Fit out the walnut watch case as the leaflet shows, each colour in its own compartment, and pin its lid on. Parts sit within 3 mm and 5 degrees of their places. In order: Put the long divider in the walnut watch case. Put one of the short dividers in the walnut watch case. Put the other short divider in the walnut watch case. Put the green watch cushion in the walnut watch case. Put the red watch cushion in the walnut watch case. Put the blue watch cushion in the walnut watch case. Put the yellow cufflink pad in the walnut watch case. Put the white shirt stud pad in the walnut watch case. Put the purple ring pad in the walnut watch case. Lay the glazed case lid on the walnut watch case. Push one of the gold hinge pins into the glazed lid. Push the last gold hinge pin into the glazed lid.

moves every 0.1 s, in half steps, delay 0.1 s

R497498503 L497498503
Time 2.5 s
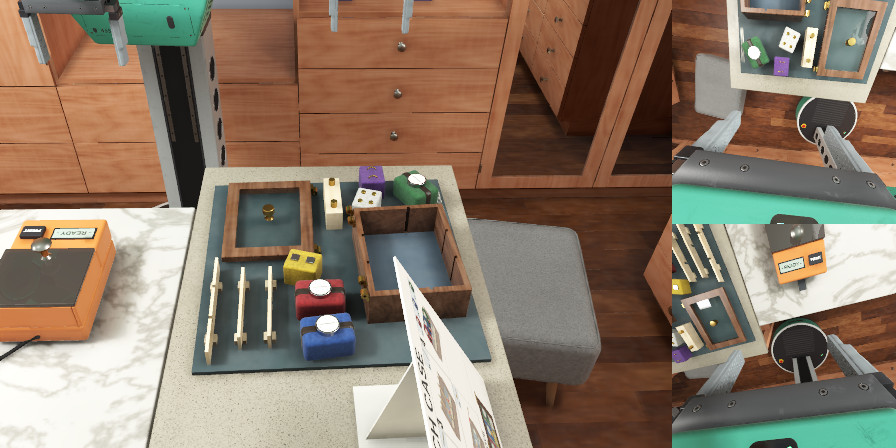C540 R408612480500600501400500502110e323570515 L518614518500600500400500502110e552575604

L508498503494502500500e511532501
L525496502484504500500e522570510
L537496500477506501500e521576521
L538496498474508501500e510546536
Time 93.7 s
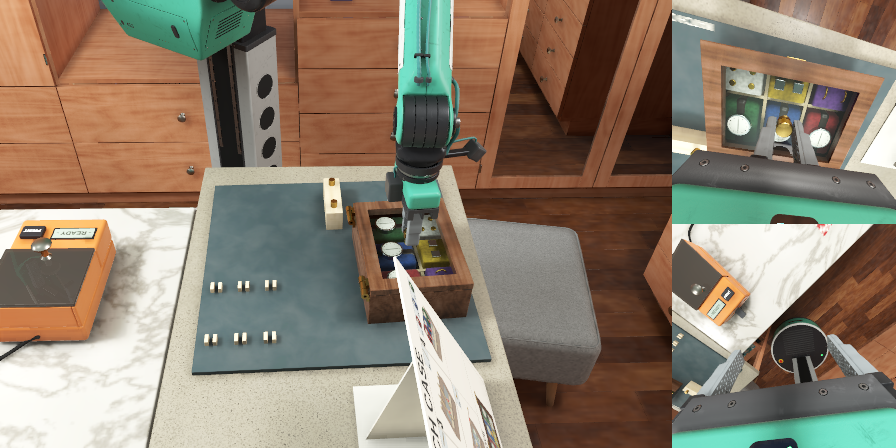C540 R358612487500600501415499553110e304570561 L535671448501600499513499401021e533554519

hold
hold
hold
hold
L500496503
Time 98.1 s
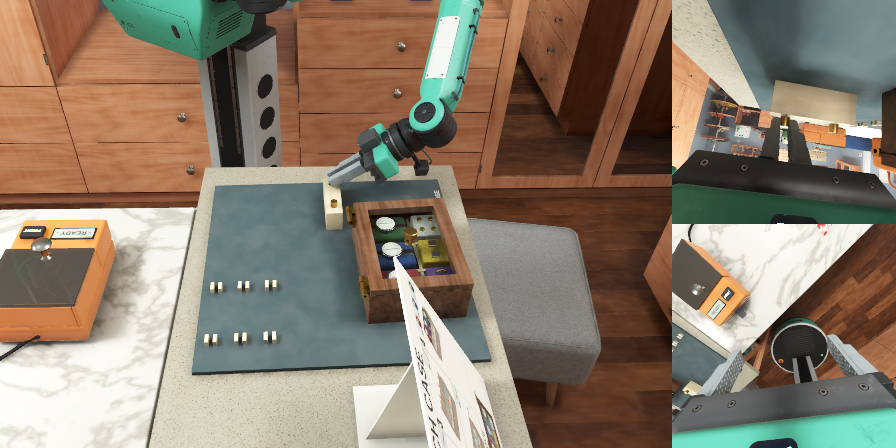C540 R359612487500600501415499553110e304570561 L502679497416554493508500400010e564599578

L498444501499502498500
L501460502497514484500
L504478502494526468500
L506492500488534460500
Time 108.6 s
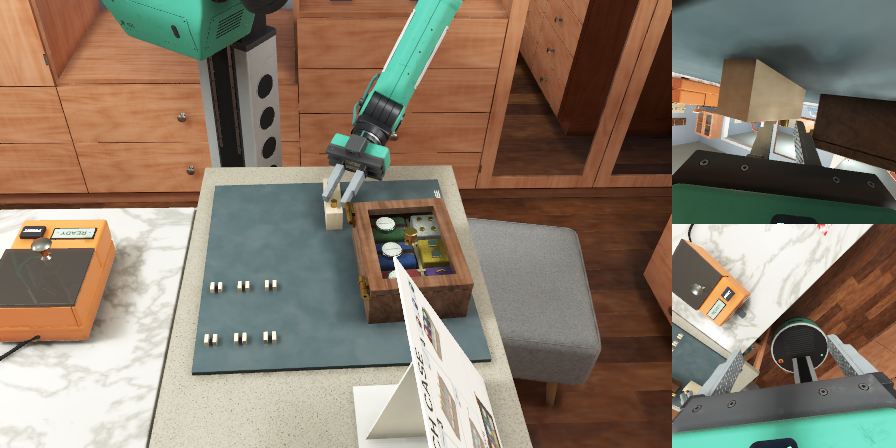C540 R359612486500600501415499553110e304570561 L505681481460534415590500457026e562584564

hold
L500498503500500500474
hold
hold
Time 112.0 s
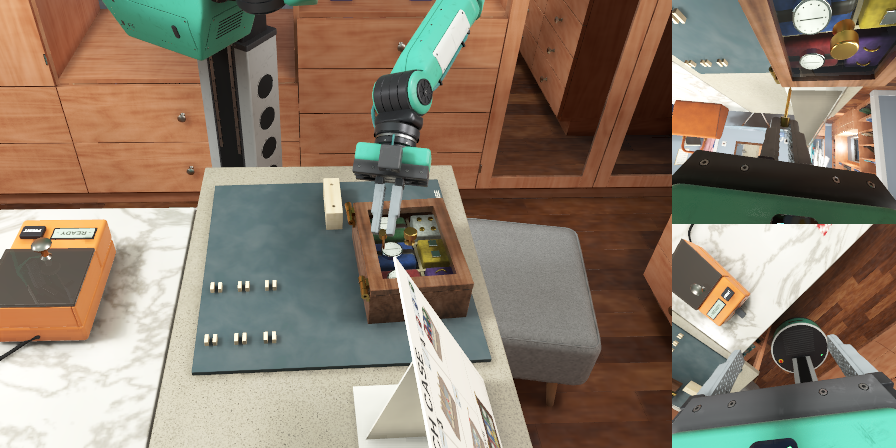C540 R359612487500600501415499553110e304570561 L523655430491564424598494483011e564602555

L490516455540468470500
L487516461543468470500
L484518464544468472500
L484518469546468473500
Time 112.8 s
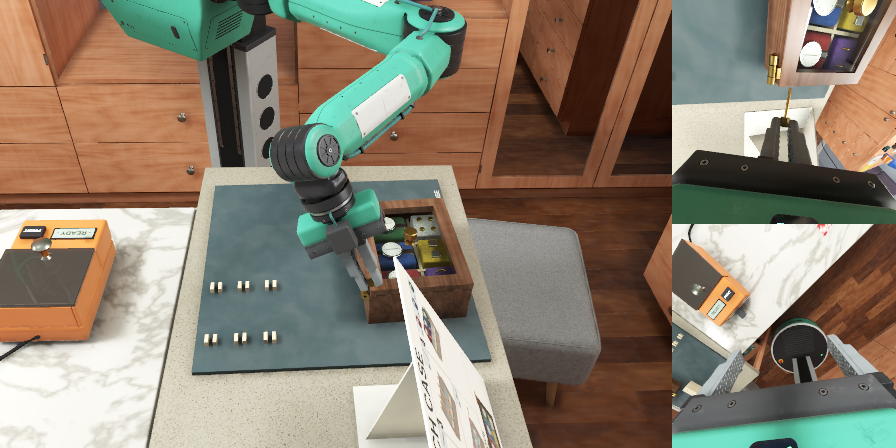C540 R359612487500600501415499553110e304570561 L519662412544589486590457511011e540613501

L487522479547470478500
L493530483542474481500
L498540486538478485500
L508542491529482488500
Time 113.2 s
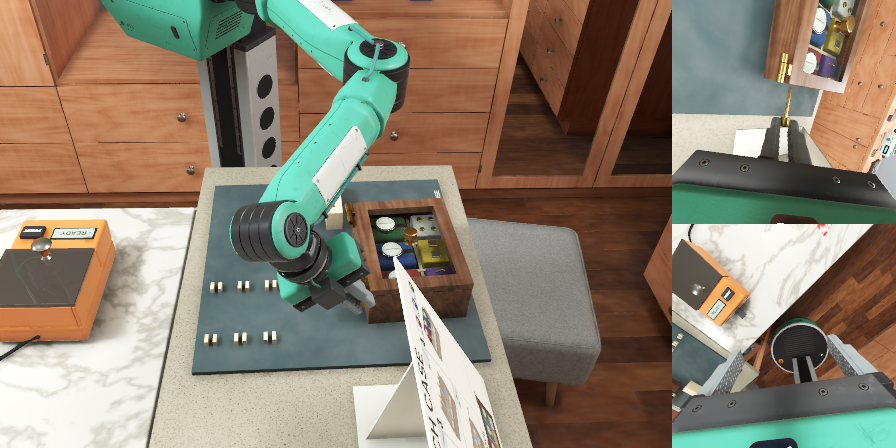C540 R358612487500600501415499553110e304570561 L516667407555580526580441512011e516618481

L523538496516490494500
L534530502
hold
L510504505
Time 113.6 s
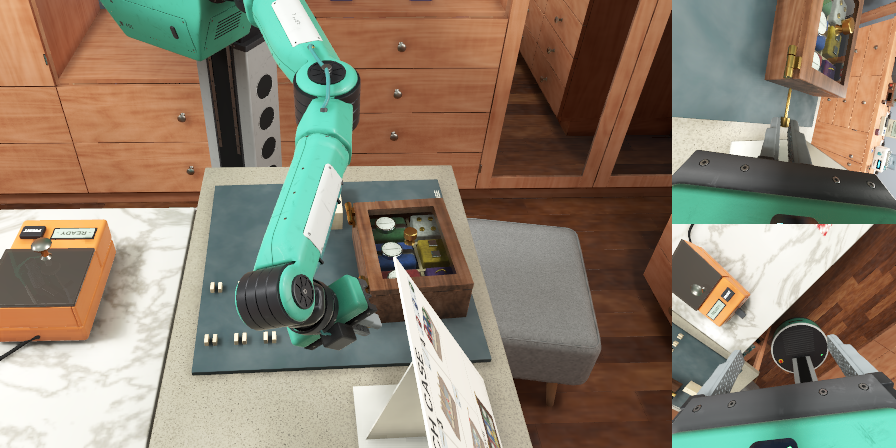C540 R358612486500600501415499553110e304570561 L520675405555572542576436510011e501622474

hold
hold
hold
L500498506502500499508
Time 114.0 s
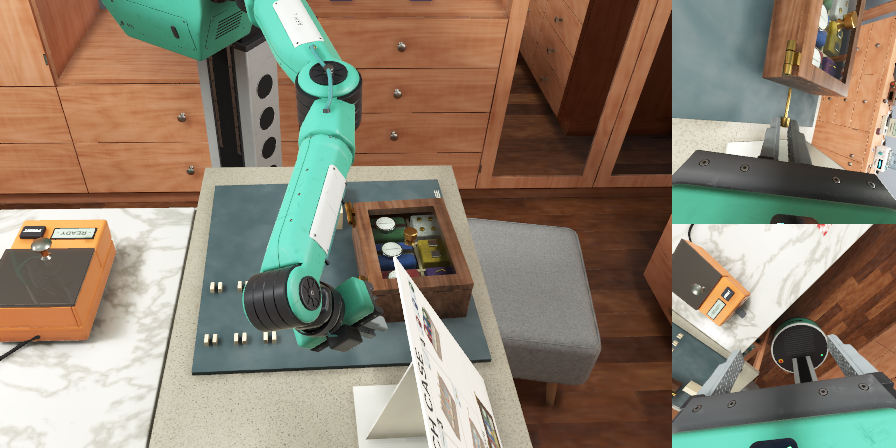C540 R358612487500600501415499553110e304570561 L521676405556572541576436510011e501623474

L499498508
L495500510
L492500512
L491500514
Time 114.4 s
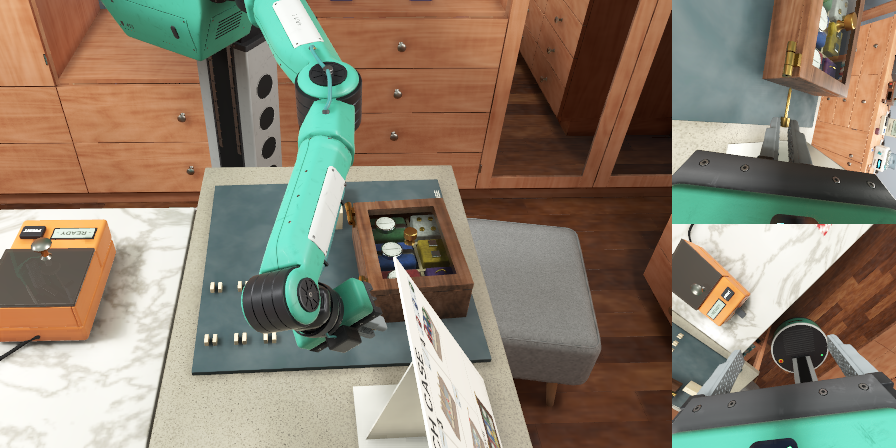C540 R359612487500600501415499553110e304570561 L521676405556572541576436509011e501623475

L493500514
L495498512
L496498514
L496496514
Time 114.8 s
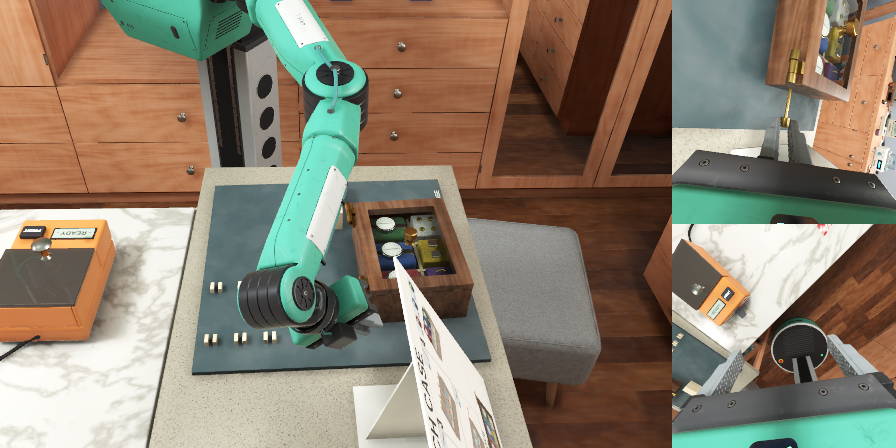C540 R359612487500600501415499553110e304570561 L520677407556572541576435509011e504623476

L498496515
L498496515
L498498515
L498498515e504494502
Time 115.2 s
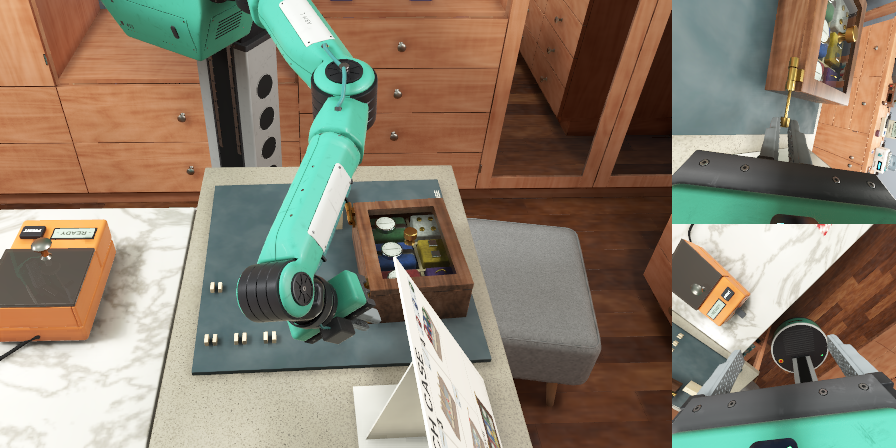C540 R359612487500600501415499553110e304570561 L519677409556572541576435509011e507623477

L499498514e502490499
L499496514e503492500
L498496515e504496502
L498496515e504496502
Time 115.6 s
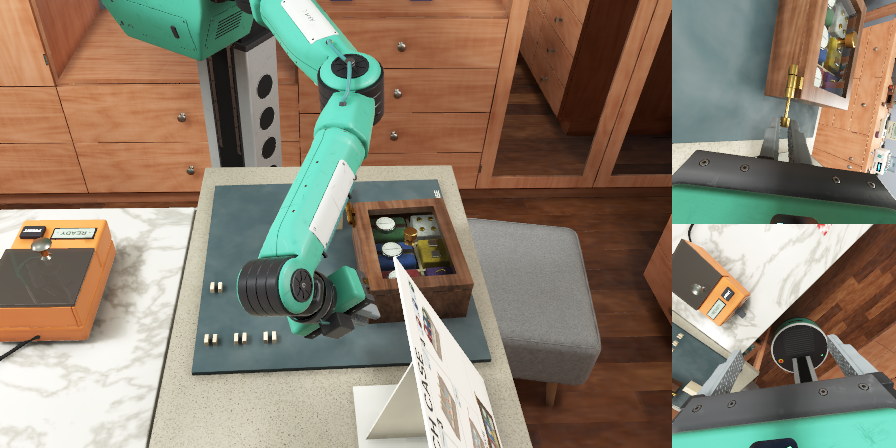C540 R359612487500600501415499553110e304570561 L519677412556572541576436509011e510621478

L499496514e502496499
L499496514e502496499
L498496515e503498500
L498496515e503498500
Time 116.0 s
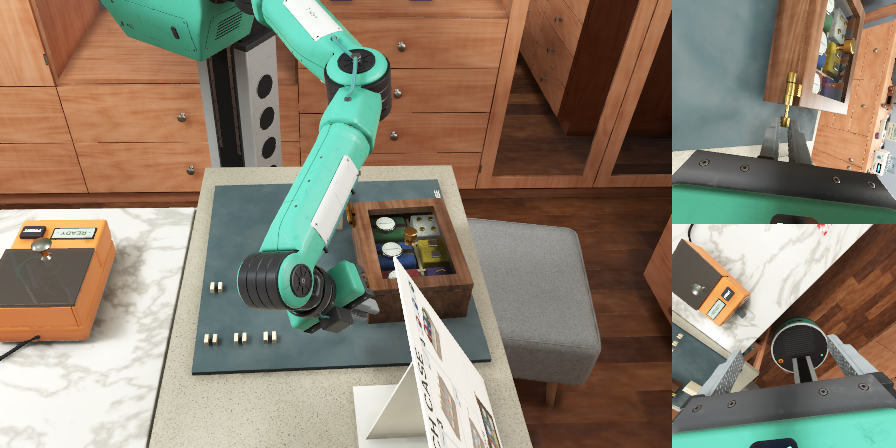C540 R358612487500600501415499553110e304570561 L519677414556572542576436509011e513620480

L499496514e503494503
L498496513
L498496513
L498496515
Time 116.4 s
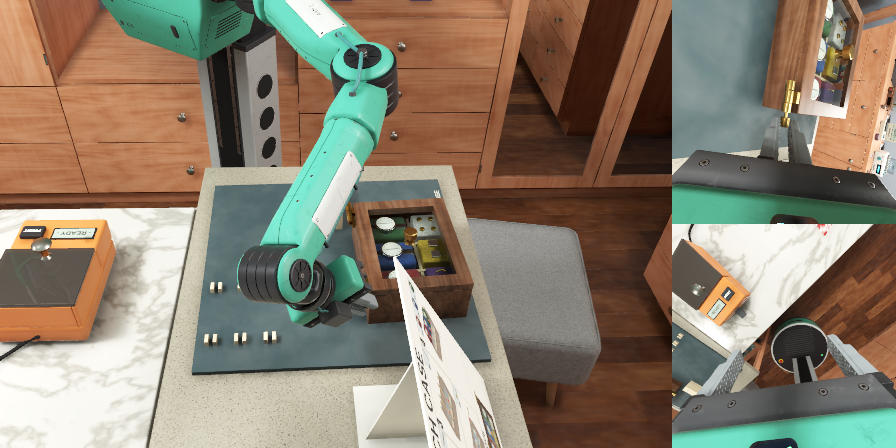C540 R359612487500600501415499553110e304569561 L518677416556572541576436509011e515618481

L498496513
hold
L500496503
hold
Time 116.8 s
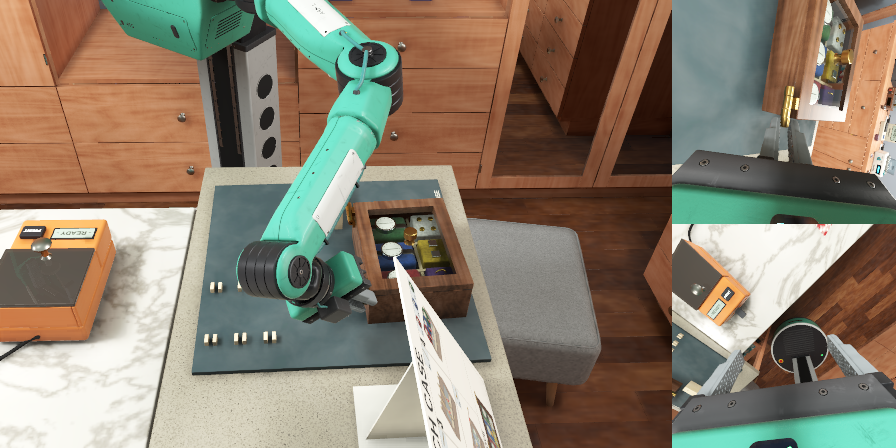C540 R359612487500600501415499553110e304570561 L518677418556572541576436509011e517618482

L498496504
hold
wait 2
L498498504499500498511
hold
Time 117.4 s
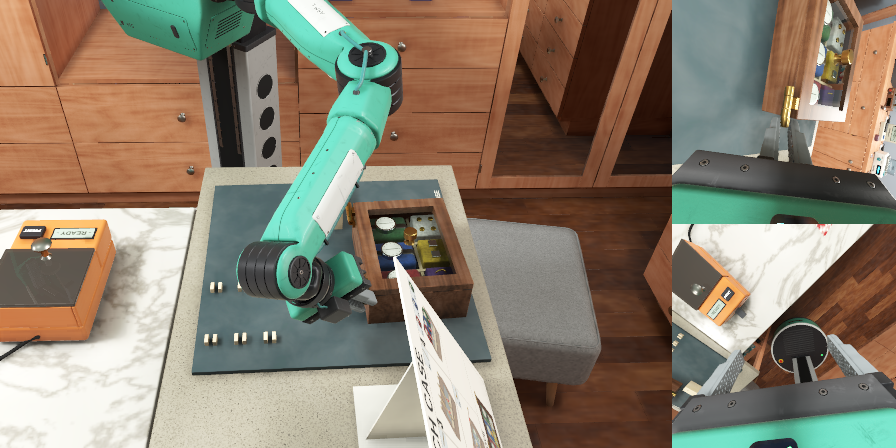C540 R359612487500600501415499553110e304569561 L518677418556572541576436509011e517618482

hold
L500496503
hold
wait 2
L488482486e470490481
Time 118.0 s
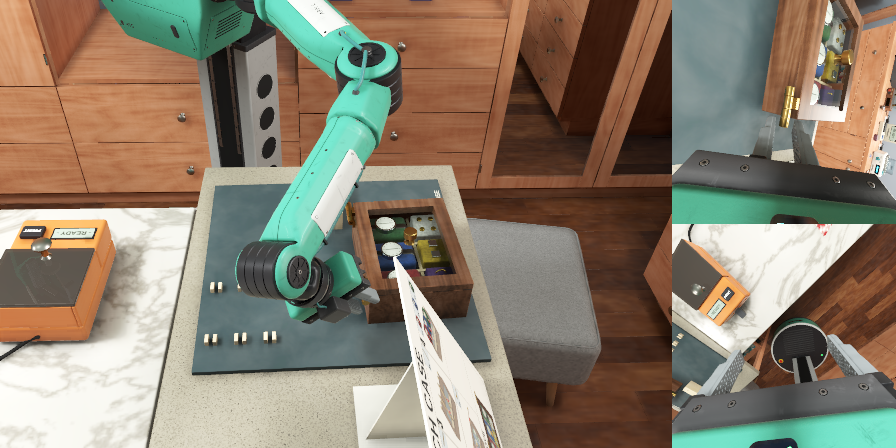C540 R359612487500600501415499553110e304570561 L518677418556572541576435509022e517618482

L476464473500500500521e452474473
L460442482e458448476
Re505500496 L452428503500500500536e470426484
L448420516e476418491
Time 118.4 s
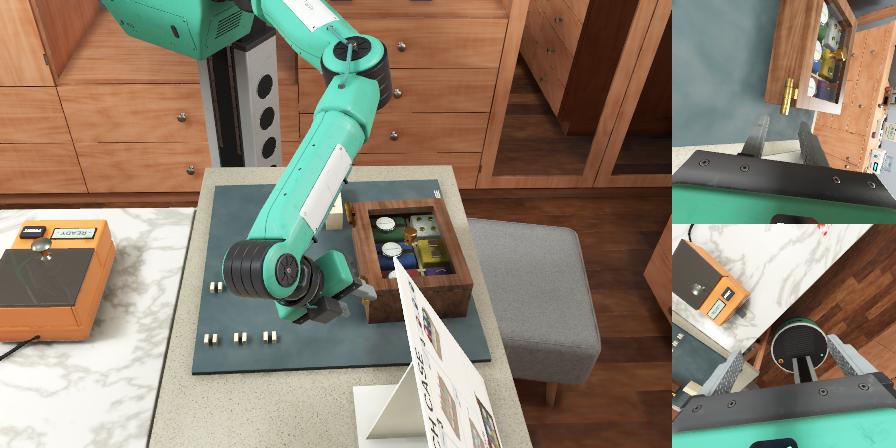C540 R358612486500600501415499553110e304569561 L514671414556572541576435509043e511612478

L450420522499500498516e476420494
L455428521e475424498
L462442517e473440497
L477464510e478468496
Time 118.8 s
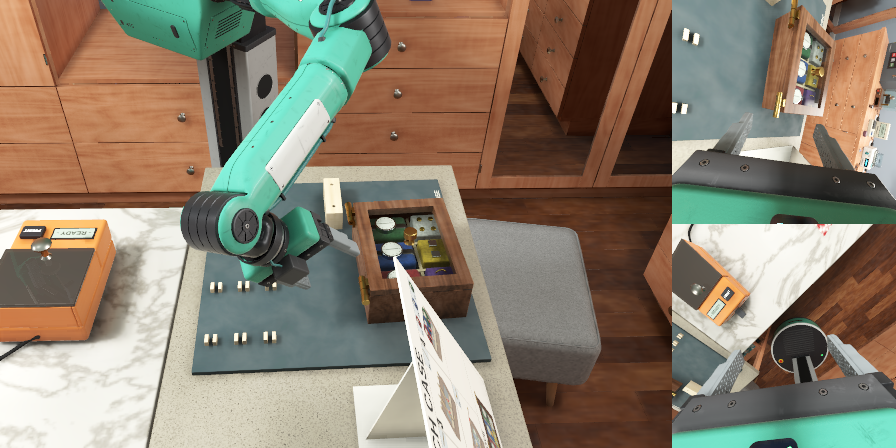C540 R358612487500600501415499553110e304569561 L503655417557572541575435509080e508595478

Le486492496
hold
hold
hold
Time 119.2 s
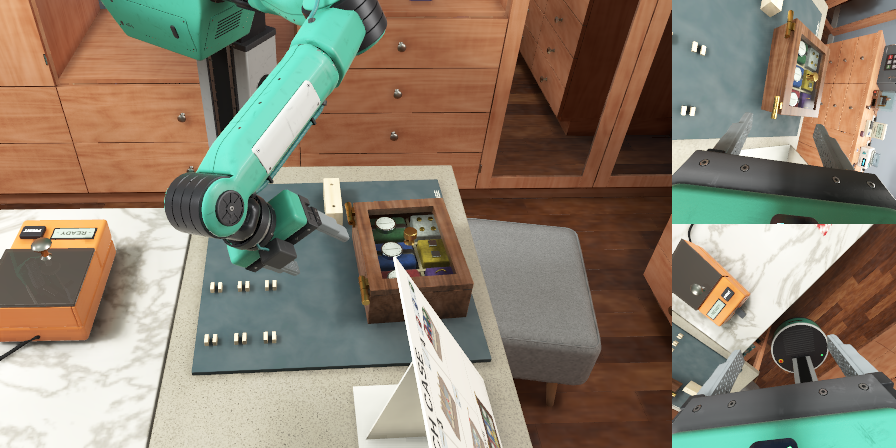C540 R359612487500600501415499553110e304569561 L500651418556572541576435509080e507590478

hold
hold
hold
hold
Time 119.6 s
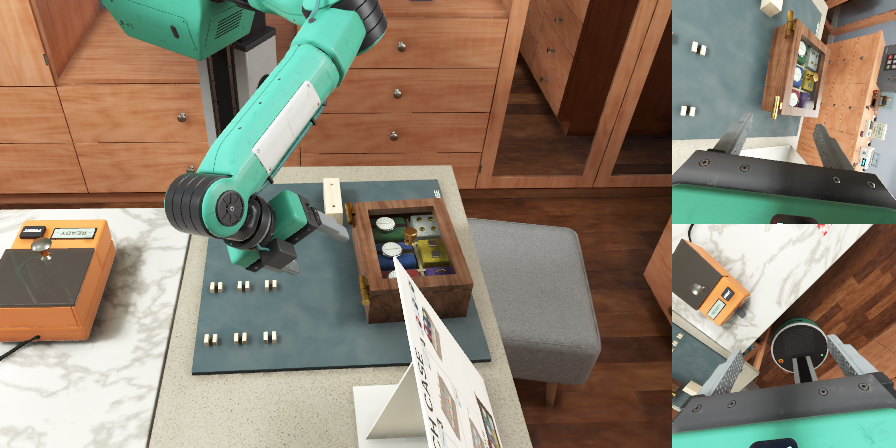C540 R358612487500600501415499553110e304569561 L500651418556572541575435509080e507591478

hold
hold
hold
hold
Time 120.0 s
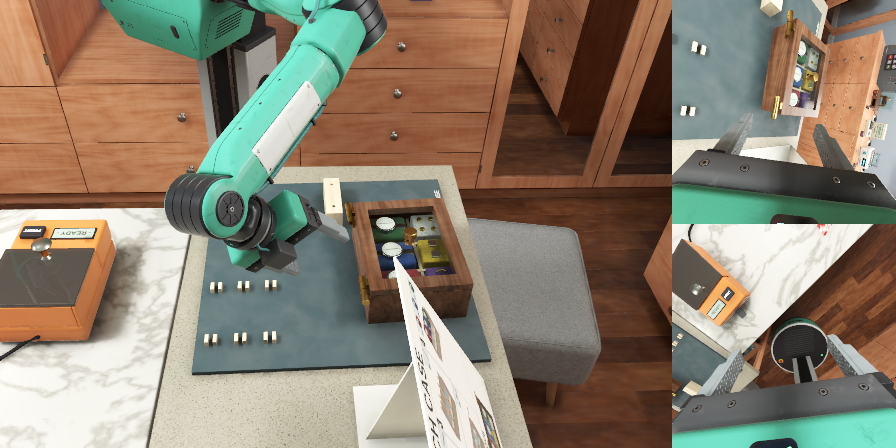C540 R359612487500600501415499553110e304569561 L500651418556572541576435509080e507591478

hold
hold
hold
hold
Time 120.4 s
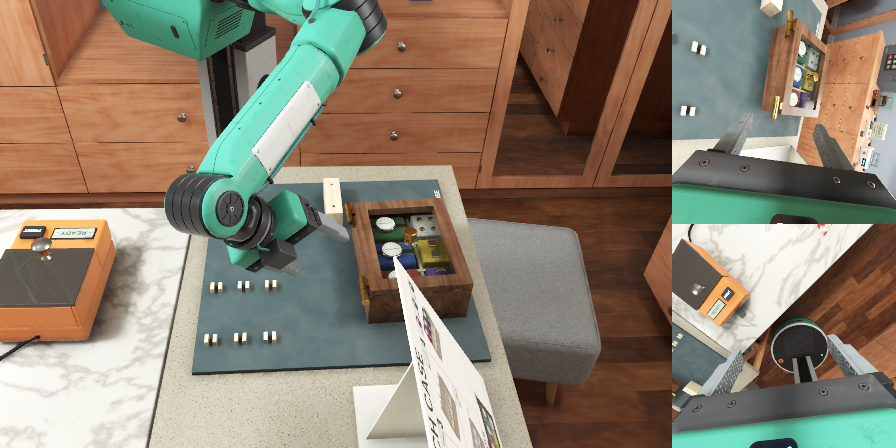C540 R359612487500600501415499553110e304569561 L500651418556572541576435509080e507591478

done
